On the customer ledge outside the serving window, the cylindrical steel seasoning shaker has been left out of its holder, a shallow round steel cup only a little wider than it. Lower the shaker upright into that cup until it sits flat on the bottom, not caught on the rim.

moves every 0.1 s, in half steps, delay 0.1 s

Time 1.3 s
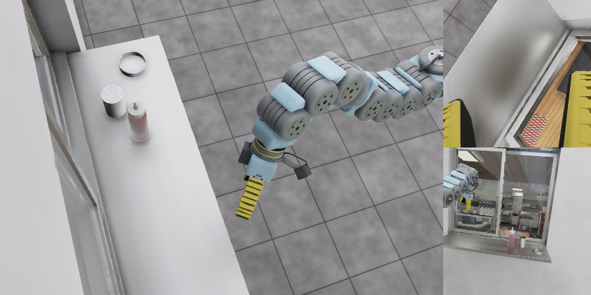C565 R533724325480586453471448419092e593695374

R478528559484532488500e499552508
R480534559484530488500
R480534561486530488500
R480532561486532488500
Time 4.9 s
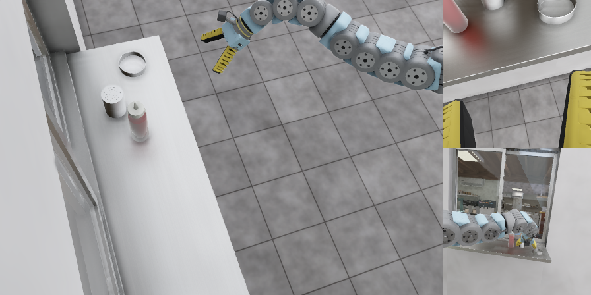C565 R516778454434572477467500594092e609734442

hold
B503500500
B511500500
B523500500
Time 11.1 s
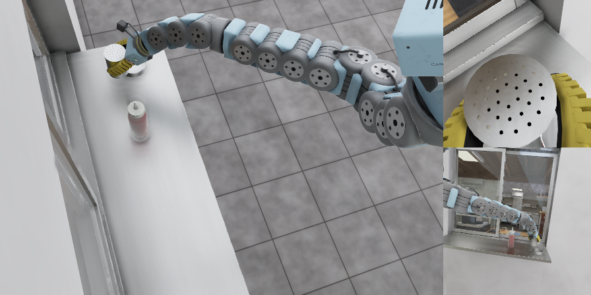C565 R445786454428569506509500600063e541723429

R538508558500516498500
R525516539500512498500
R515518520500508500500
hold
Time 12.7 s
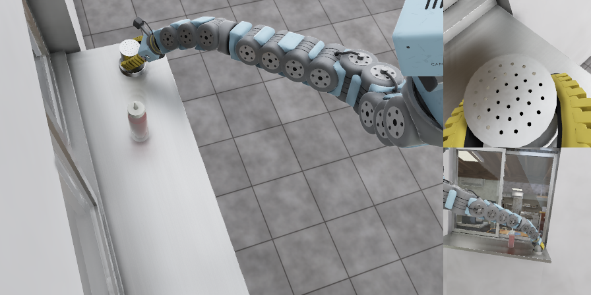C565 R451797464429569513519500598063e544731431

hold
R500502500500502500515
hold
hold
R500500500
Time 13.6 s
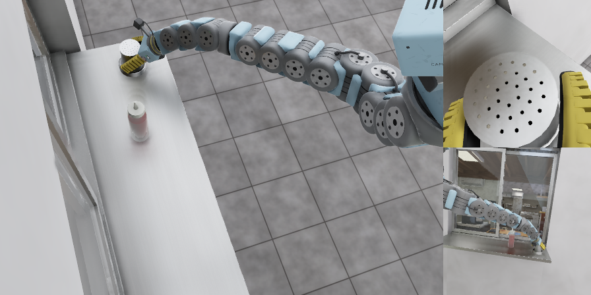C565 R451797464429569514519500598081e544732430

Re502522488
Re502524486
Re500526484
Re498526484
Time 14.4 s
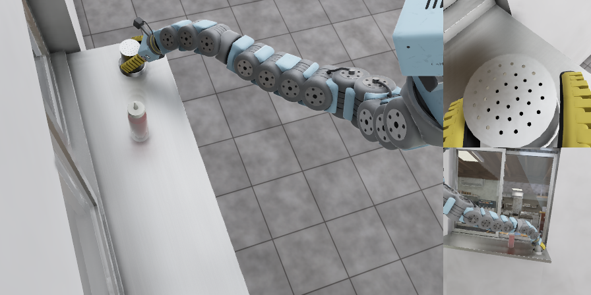C565 R451797464429569514519500598081e544742424

R520482495
R539472491500500498500
R557458486499498496500e526508452
R563450488e524494452
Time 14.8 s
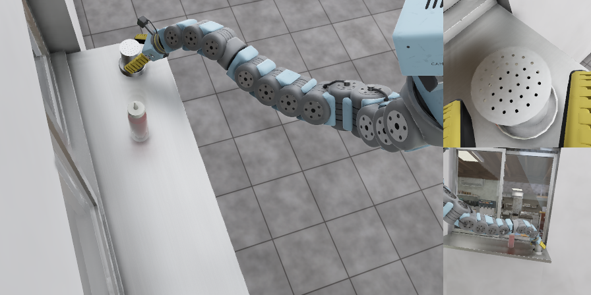C565 R458792462430570514519500598092e547747415

R561448492500500498500
R555454491499500496500
R545464492
R533472494498500498500
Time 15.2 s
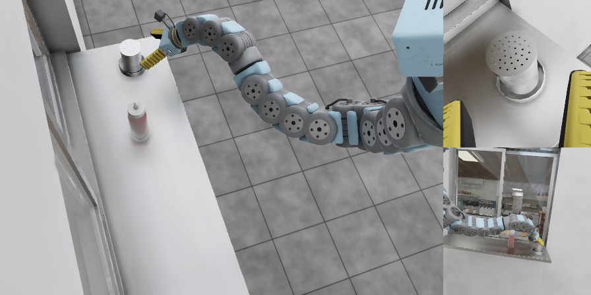C565 R471781460431571514519499598092e549747405

R518484496498500498500
hold
hold
hold
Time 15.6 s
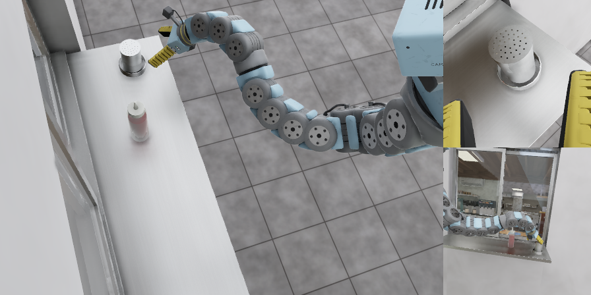C565 R475779459432572513519500598092e549746404

R500498500
hold
R500500500
hold
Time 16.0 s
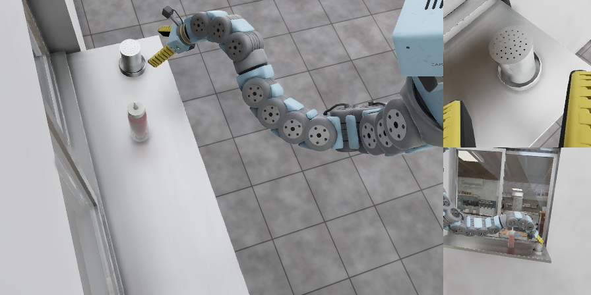C565 R475778459432572513519500598092e549746404

hold
hold
hold
hold
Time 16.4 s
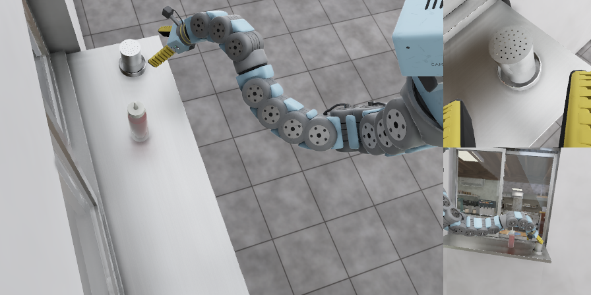C565 R475778459432572513519500598092e549746404

hold
hold
hold
hold
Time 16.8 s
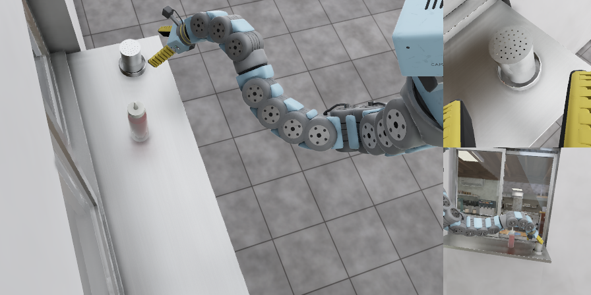C565 R475778459432572513519500598092e549746404

done
